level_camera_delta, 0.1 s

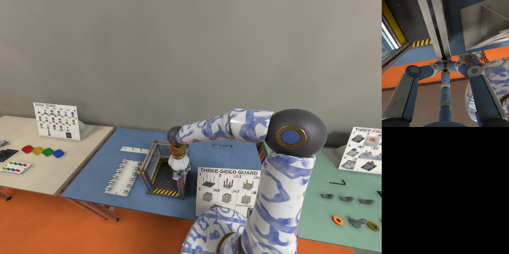R -54 588 305, -2 100 -6, 64 -3 -77, 8, tips 0 -12 146, 10 6 146, -10 7 146. Base. Camera 852, 0 67 74, 100 0 0

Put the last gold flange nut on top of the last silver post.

R500501500500499499492t501510495i482492489m515492491
